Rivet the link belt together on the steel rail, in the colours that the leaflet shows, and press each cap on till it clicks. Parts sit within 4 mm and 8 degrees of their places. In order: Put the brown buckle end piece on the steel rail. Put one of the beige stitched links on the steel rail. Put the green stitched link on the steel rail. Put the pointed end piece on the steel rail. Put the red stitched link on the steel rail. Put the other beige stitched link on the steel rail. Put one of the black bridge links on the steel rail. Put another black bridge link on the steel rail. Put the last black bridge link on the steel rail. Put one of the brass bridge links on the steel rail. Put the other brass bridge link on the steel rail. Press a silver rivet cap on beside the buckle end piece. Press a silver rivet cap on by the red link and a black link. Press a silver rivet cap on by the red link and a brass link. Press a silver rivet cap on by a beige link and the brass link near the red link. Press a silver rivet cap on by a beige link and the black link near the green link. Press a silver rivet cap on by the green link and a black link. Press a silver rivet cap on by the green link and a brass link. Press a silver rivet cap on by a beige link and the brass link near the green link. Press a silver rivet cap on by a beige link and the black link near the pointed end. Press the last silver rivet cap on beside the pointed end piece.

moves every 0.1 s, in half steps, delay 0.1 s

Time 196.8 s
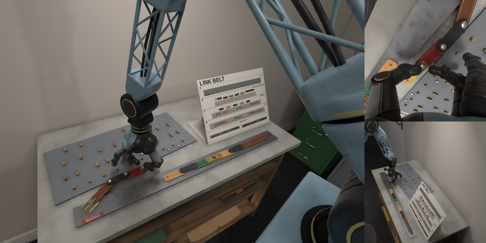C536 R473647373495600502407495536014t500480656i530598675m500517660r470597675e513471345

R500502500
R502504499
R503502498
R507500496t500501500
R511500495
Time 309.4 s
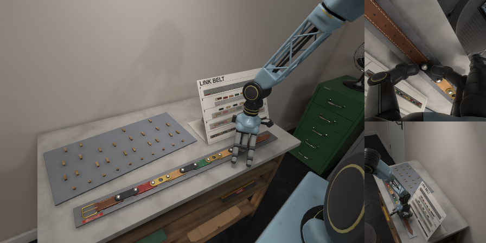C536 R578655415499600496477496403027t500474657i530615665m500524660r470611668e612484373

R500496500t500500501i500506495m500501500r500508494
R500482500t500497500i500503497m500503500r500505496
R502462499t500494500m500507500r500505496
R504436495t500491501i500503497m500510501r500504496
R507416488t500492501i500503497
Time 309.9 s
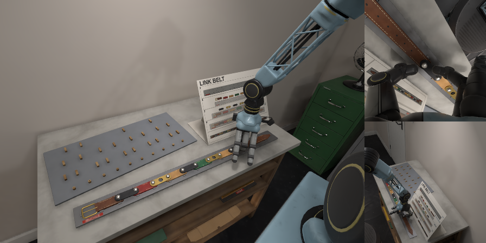C536 R578651415499600496477496403033t500471658i530620661m500527660r470621660e612481371

R513400480503500501500i500503497m500505501
R519392474504500500500t500497501m500502501
R519400471i500506495r500501499
R519416474502500499500
R516442480
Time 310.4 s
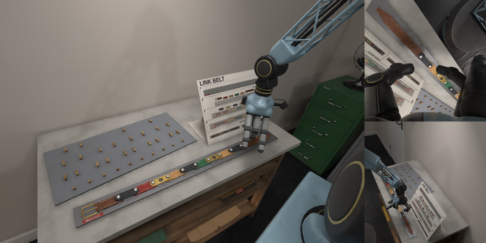C536 R582627410500600499477499403049t500463659i530618663m500535661r470624657e615464351

R511460484502500499500
R505480492
hold
R500500500498500501500
hold
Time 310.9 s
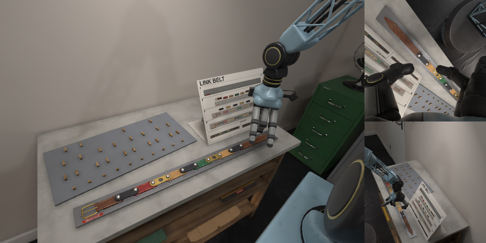C536 R584617407500600500477500403050t500462659i530624657m500536662r470625657e614457342

hold
hold
hold
hold
R500500500
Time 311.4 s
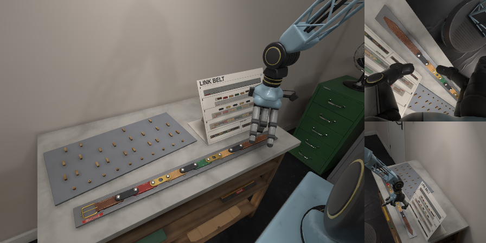C536 R584617407500600500477500403050t500462659i530624657m500536662r470625657e615457342

hold
hold
hold
hold
hold
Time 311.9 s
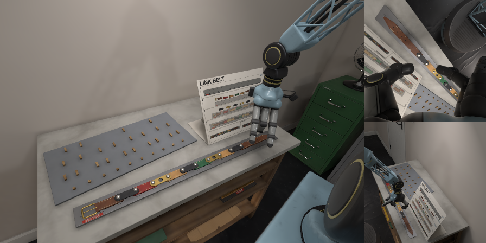C536 R584617407500600500477500403050t500462659i530624657m500536662r470625657e615457342

done
